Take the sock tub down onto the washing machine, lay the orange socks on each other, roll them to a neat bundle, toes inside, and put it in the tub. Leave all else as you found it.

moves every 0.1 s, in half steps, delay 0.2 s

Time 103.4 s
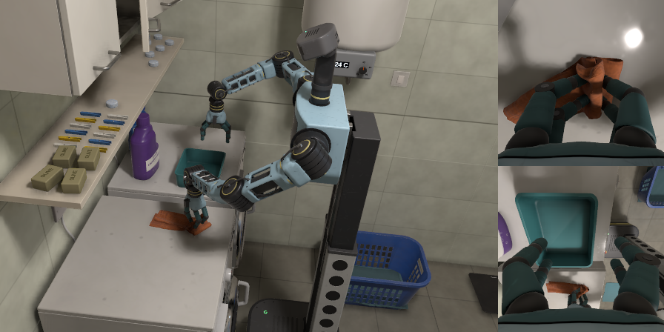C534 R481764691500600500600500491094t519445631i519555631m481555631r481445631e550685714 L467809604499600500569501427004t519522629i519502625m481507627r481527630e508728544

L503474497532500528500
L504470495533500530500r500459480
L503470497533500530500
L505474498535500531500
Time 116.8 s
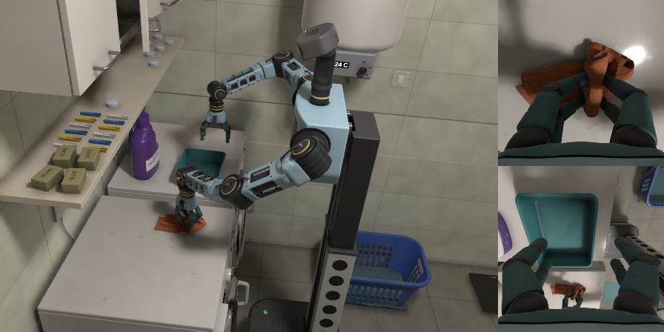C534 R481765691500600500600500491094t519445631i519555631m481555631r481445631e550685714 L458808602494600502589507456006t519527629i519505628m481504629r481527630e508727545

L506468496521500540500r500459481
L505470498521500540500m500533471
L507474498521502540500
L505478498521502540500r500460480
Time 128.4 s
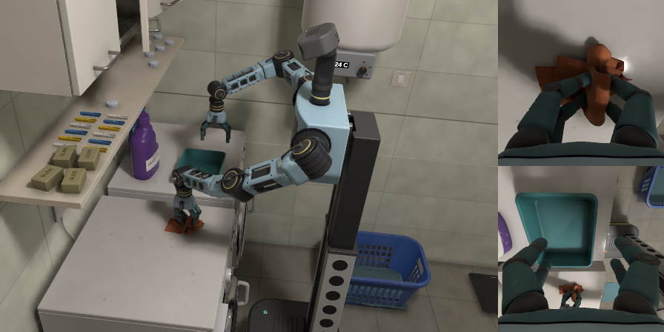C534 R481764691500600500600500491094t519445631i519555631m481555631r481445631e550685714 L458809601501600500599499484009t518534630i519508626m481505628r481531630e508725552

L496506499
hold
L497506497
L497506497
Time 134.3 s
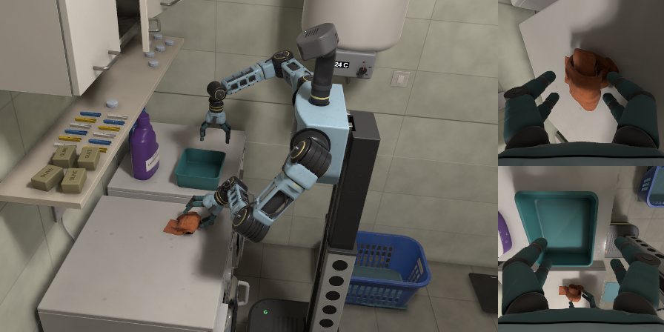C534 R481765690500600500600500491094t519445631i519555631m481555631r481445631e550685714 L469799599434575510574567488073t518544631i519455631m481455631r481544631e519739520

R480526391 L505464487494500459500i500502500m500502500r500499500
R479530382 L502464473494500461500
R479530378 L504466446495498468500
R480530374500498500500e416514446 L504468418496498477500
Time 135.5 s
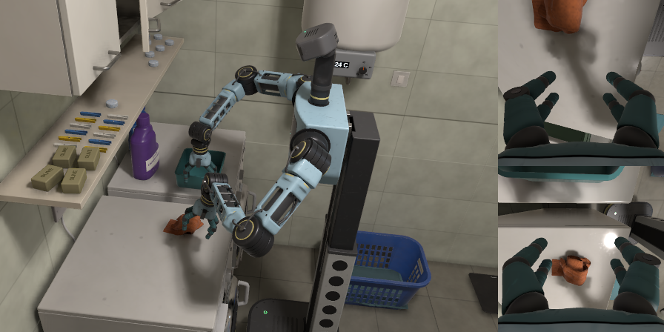C534 R469781630501600501600499493094t519445631i519555631m481555631r481445631e514694687 L474783561473596504596527488070t518543631i519457631m481457631r481544631e520725492

R477530382 L506474376497496490500
R481528389499498502500 L506476384497496490500
R485522412 L508480409499496491500
R490514438 L506486436498496493500
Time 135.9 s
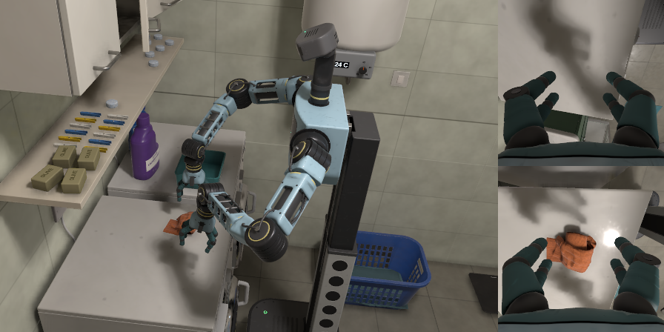C534 R465787609501600501600499494094t519445631i519555631m481555631r481445631e506700668 L475779539479598502597521490070t518543631i519457631m481457631r481544631e528713477

R495508470 L504492467
R497502490 L503496488
hold
hold
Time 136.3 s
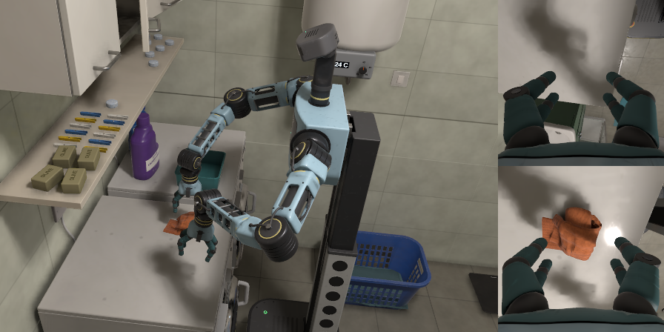C534 R463789598500600500600500494094t519445631i519555631m481555631r481445631e504704656 L475777527483598502598518492070t518543631i519457631m481457631r481544631e533705470

L502498501
hold
hold
R503500503 L503498503
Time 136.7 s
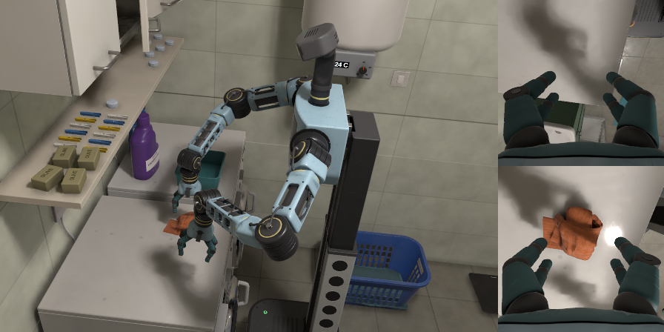C534 R463789598500600500600500495094t519445631i519555631m481555631r481445631e504704655 L475777527483598501598517492070t518543631i519457631m481457631r481544631e534705470

R502500505
hold
hold
R503498503
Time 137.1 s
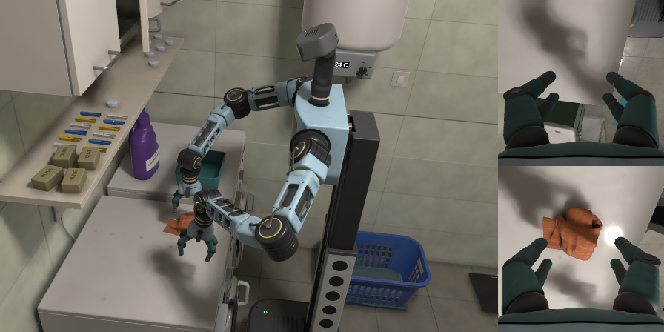C534 R463790598500600500600500495094t519445631i519555631m481555631r481445631e504704655 L475777527483598501598517492070t518543631i519457631m481457631r481544631e534705470

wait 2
R501510503500504500500t500503501i500497501m500496501r500504501
R499524502500510500500t500507501i500491501m500489501r500510501
R497544503500516500500t500503501i500497501m500496501r500504501
R496556505500520500500t500506501i500491501m500490501r500509501
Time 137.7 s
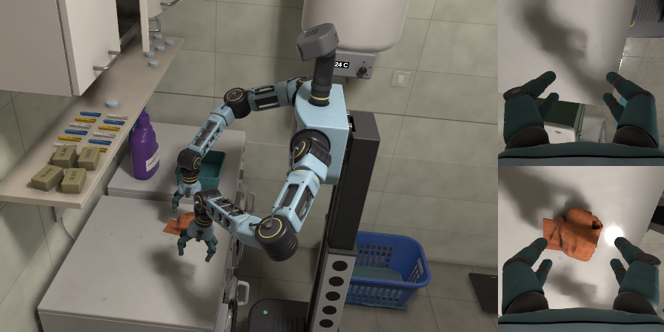C534 R463790598500600500600500494094t519445631i519555631m481555631r481445631e504704656 L475777527483598501598517492070t518543631i519457631m481457631r481544631e534705470

R496556505499518502500t500497499i500503499m500504499r500496499
R499552504499512502500
R501546503t500496499
R503540503
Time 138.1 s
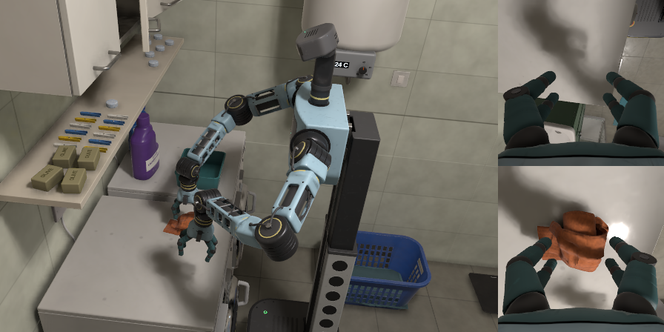C534 R462800599500600500598500483083t519450632i519549632m481548632r481452632e506709652 L475777527483598501598517492070t518543631i519457631m481457631r481544631e534705470

R504530501
R504522501m500501500
hold
hold
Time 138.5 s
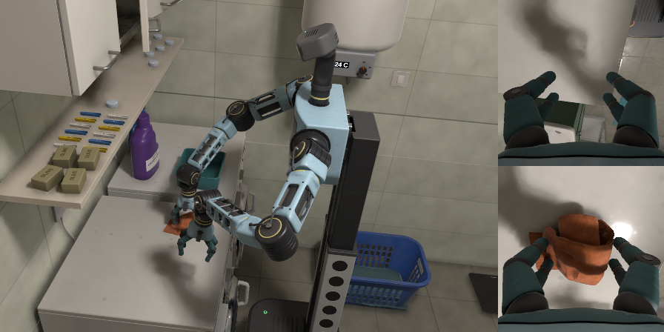C534 R462807599500600500598500481090t519447631i519553631m481552631r481447631e507714648 L475777527483598501598517492070t518543631i519457631m481457631r481544631e534705470

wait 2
Rt500512500i500489500m500488500r500513500
hold
Rt500512500i500489500m500488500r500512500
Rt500512500i500489500m500488500r500512500
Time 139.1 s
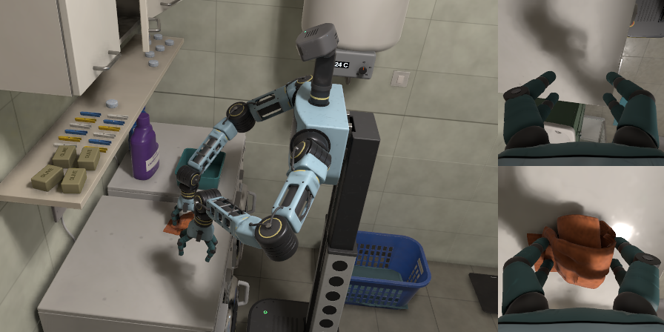C534 R462808599500600500598500481090t519447631i519553631m481553631r481447631e508714647 L475777528483598501598517492070t518543631i519457631m481457631r481544631e534705470

Rt500512500i500489500m500488500r500512500
Rt500512500i500489500m500488500r500512500
Rt500512500i500488500m500488500r500512500
Rt500505500i500488500m500490500r500505500
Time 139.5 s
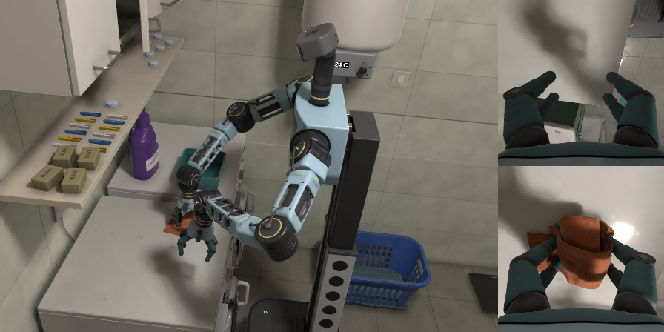C534 R462808599500600500598500481057t519465631i519538631m481537631r481464631e508714647 L475777528483598501598517492070t518543631i519457631m481457631r481544631e534705470

Rt500505500i500494500m500495500r500505500
Ri500494500m500496500r500504500
Rt500511497i500485496m500486496r500516496
Rt500520493i500472489m500472489r500529489
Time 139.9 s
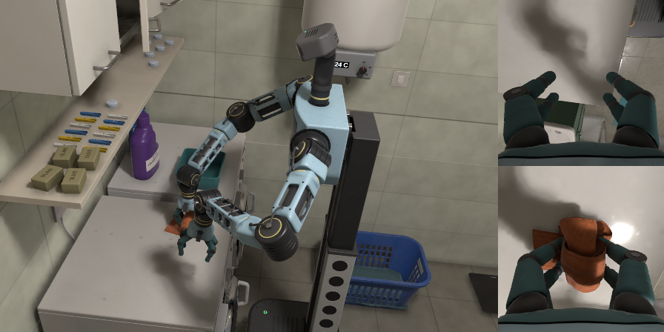C534 R462808599500600500598500481036t519474631i519526632m481526631r481473631e508714647 L475777528483598501598517492070t518543631i519457631m481457631r481544631e534705470

Rt500520492i500472488m500472488r500528488
Rt500511497i500485495m500485495r500515495
Rt500505499i500493498m500492498r500509497
Rt500503501i500497500m500496500r500505499
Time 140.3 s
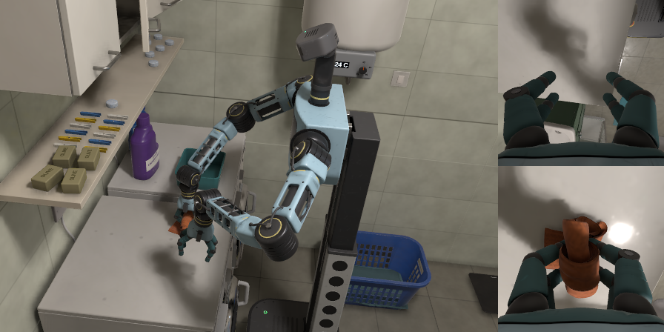C534 R462808599500600500598500481012t519485628i519513628m481514628r481485629e508714647 L475777528483598501598517492070t518543631i519457631m481457631r481544631e534705470

Rt500502500i500498500m500498500r500503499
Rt500501500i500500501m500499500r500502500
Rt500501500m500499500r500502500
Ri500501500m500500501r500501500
Rt500501500r500501500
Rt500501500i500501500m500500501
Rr500500501
Rt500500501
Rm500499499
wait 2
Rt500502499m500499500
hold
R501496503
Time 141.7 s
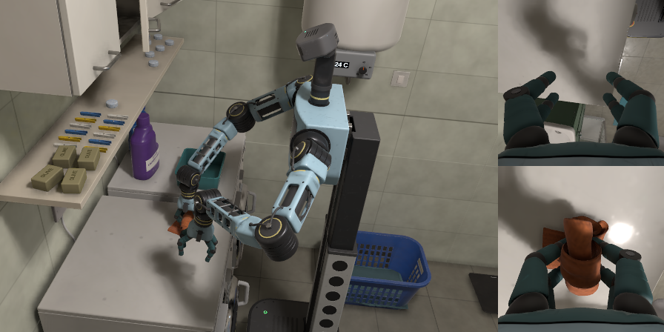C534 R462808599500600500598500481019t519483631i519519631m481519631r481482631e508714647 L475777528483598501598517492070t518543631i519457631m481457631r481544631e534705470

R501486503t500501500
R502470501
R503448503
R505428510
R508416524
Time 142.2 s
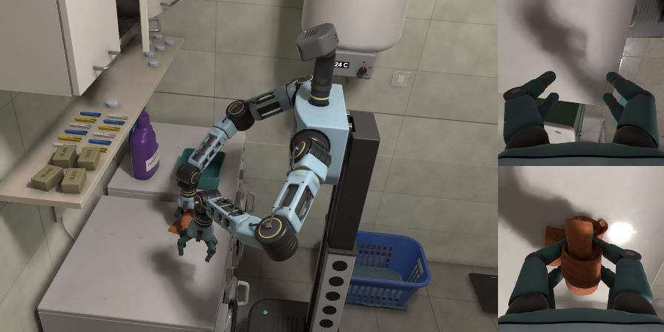C534 R462805599500600500598500481019t519483631i519519631m481519631r481482632e507713648 L475777527483598501598517492070t518543631i519457631m481457631r481544631e534705470

R512414546
R516418569e497442585
R520424592
R522432608
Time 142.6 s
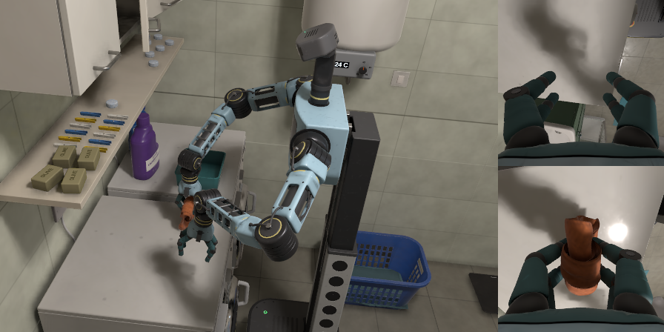C534 R463791604499600500598501481019t519483631i519519631m481519631r481481632e505705658 L475777527483598502598517492070t518543631i519457631m481457631r481544631e534705470

R526444615
R527458622501498498500
R528474627501496498500
R528486631
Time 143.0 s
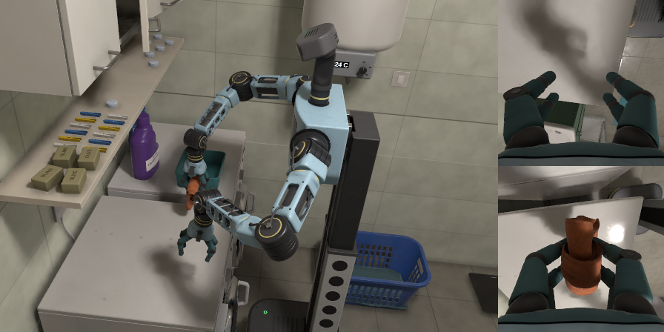C534 R466779622499600500598501481019t519483631i519519631m481519631r481481632e508696677 L475777528483598502598517492070t518543631i519457631m481457631r481544631e534705470

R530494632501496498500
R530498632501494498500
R528500631501494498500
R528500631501494498500
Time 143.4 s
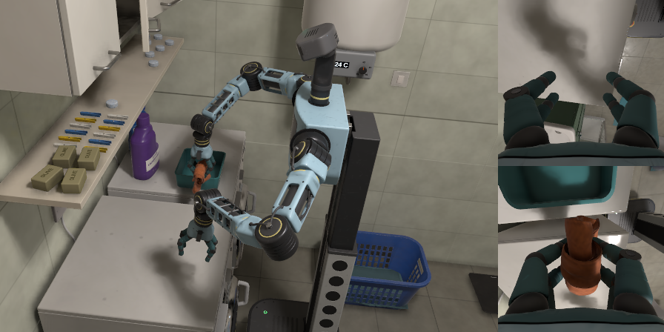C534 R471777645499600500599501484019t519483631i519519631m481519631r481481632e519692694 L475777528483598502598517492070t518543631i519457631m481457631r481544631e534705470

R527500633500494500500e568488550
R528500627e565488543 L502500501
R526500620502496501500
R522500599503496499500
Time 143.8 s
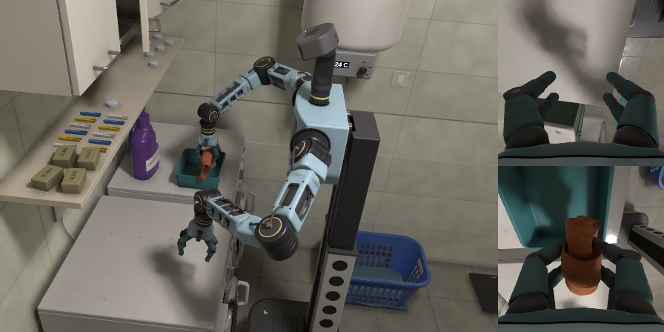C534 R474777665500600499599500487019t519483631i519519631m481519631r481481632e532690706 L475777528483598501598517492070t518543631i519457631m481457631r481544631e534705470

R517500573
R510498545
R506498522500498500500
hold
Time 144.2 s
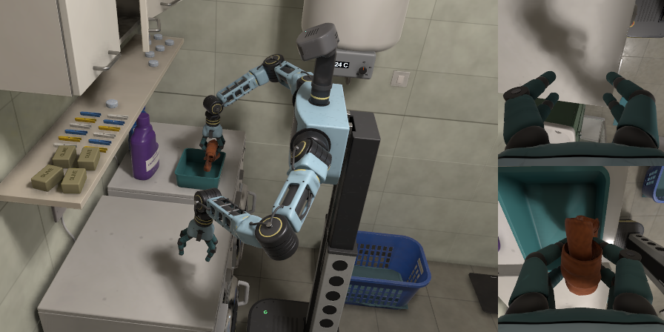C534 R478777685500600500599500489019t519483631i519519631m481519631r481481632e542689711 L475777528483598501598517492070t518543631i519457631m481457631r481544631e534705470

hold
hold
hold
hold
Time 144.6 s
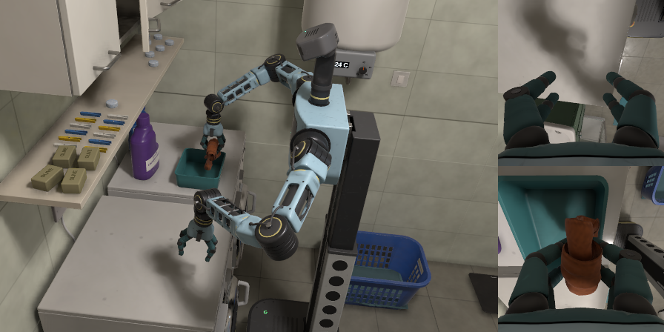C534 R479777687500600500600500490019t519483631i519519631m481519631r481481632e543689712 L475777528483598501598517492070t518543631i519457631m481457631r481544631e533705470

R501500496
hold
hold
R503498499
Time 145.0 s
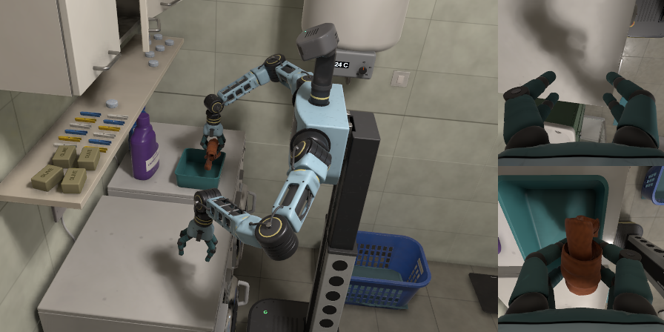C534 R479777686500600500600500490019t519483631i519519631m481519631r481481632e543689712 L475777528483598501598517492070t518543631i519457631m481457631r481544631e533705470

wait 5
R498516499
R494538500
R487568501500502500500
R478590500
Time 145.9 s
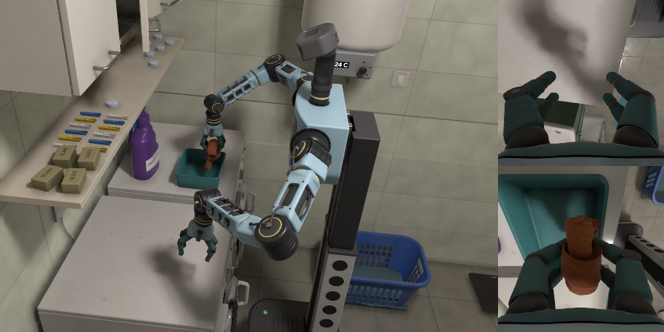C534 R478778686500600500600500490019t519483631i519519631m481519631r481481632e543689711 L475777528483598501598517492070t518543631i519457631m481457631r481544631e533705470

R470594501
R463584503
R455566504
R453550505501500503500
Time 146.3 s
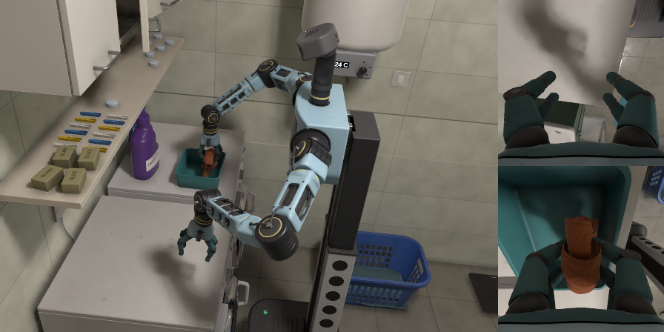C534 R475792687501600499599499489019t519483631i519519631m481519631r481481632e535695707 L475777528483598501598517492070t518543631i519457631m481457631r481544631e533705470

R455538504
R461532502
R471524502
R480518501
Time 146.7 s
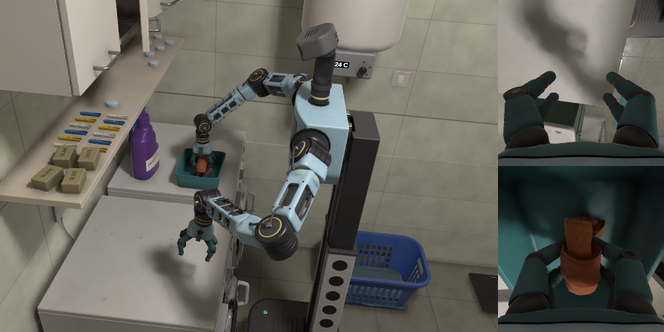C534 R466803687501600500599499489019t519483631i519519631m481519631r481481632e527702699 L475777528483598501598517492070t518543631i519457631m481457631r481544631e534705470

hold
R497504501
hold
hold
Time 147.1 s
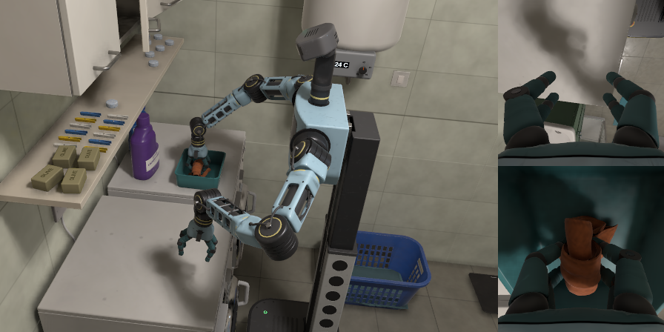C534 R462806688500600500599500489019t519483631i519519631m481519631r481481632e524706695 L475777528483598501598517492070t518543631i519457631m481457631r481544631e534705470

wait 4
R503496499
R503492499t500497500i500502501m500502500r500498500
R504486500t500486501i500513501m500512501r500487500
R506480500t500477500i500522500m500522500r500478500
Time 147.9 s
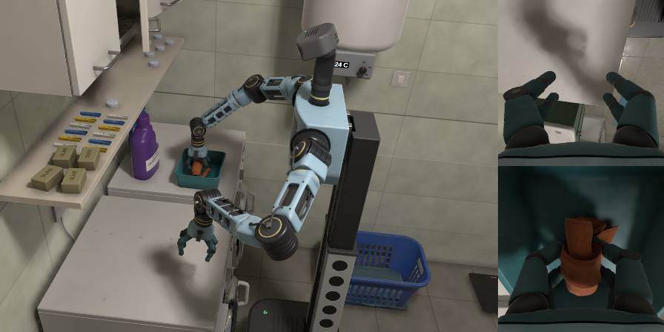C534 R462806688500600500599500489019t519483631i519519631m481519631r481481632e523706694 L475777528483598501598517492070t518543631i519457631m481457631r481544631e534705470

R513470501t500477500i500522500m500522500r500478500e506474517
R518458498t500485499i500515499r500485499
R529444498499500502500
R534430500500500504500
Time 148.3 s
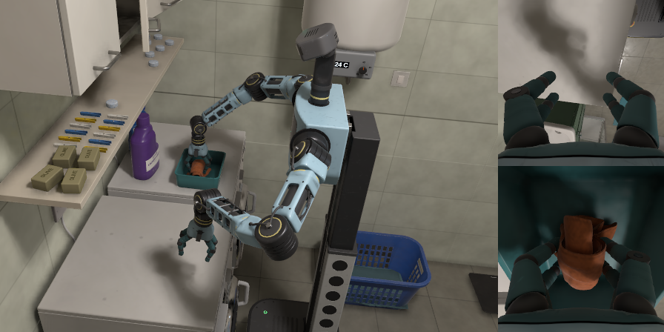C534 R462803688500600500599500489056t519464632i519536632m481535632r481465632e525703697 L475777528483598501598517492070t518543631i519457631m481457631r481544631e534705470

R538412506501500509500
R538396513500500515500
R535388516502500518500
R532390517501500520500
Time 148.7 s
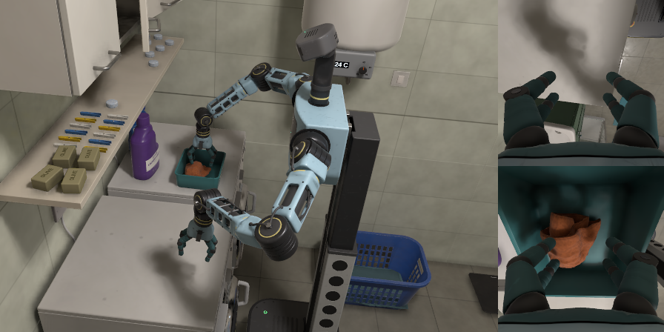C534 R467792688497600501599503489070t519457631i519543631m481543631r481457631e532695705 L475777528483598501598517492070t518543631i519457631m481457631r481544631e534705470

R525410514502500516500
R518434509502500511500
R510464506
R506484502499500502500
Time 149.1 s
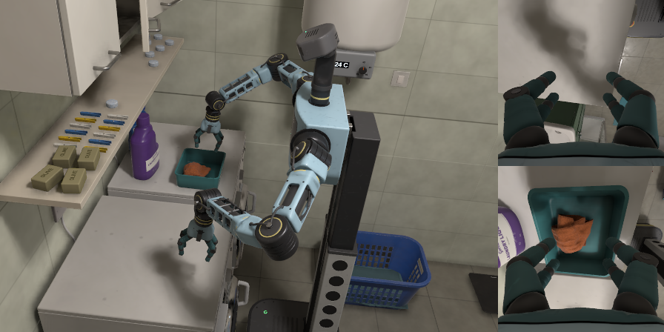C534 R472775691486599501598514490070t519457631i519543631m481543631r481457631e547688713 L475777528483598501598517492070t518543631i519457631m481457631r481544631e534705470

R502494501
hold
hold
hold
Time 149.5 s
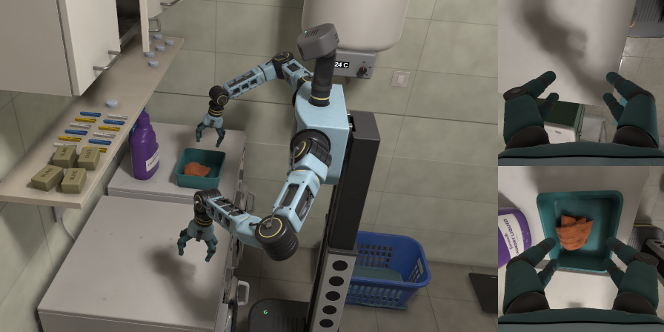C534 R474769692483598502598518490070t519457631i519543631m481543631r481457631e551687714 L475777528483598501598517492070t518543631i519457631m481457631r481544631e533705470

hold
hold
hold
hold
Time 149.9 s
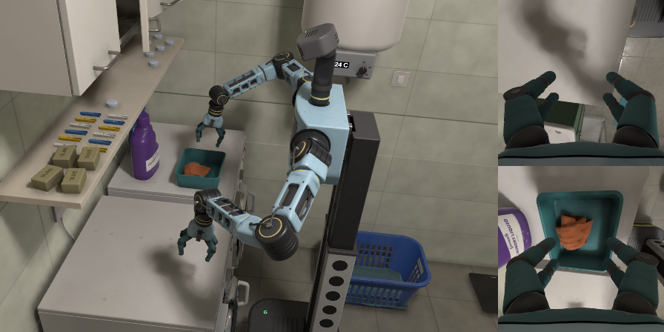C534 R474769692483598502598517490070t519457631i519543631m481543631r481457631e551687714 L475777528483598501598517492070t518543631i519457631m481457631r481544631e533705470

hold
hold
hold
hold
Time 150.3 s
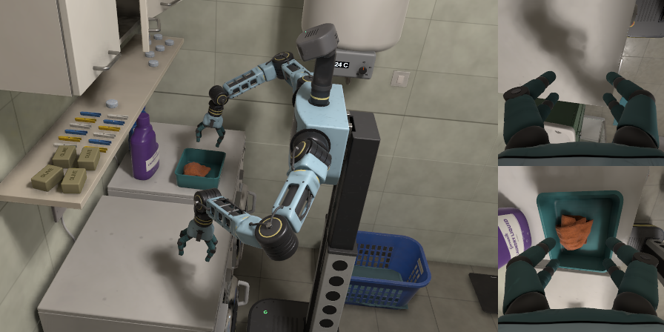C534 R474769692483598502598517490070t519457631i519543631m481543631r481457631e551687714 L475777528483598501598517492070t518543631i519457631m481457631r481544631e533705470

done
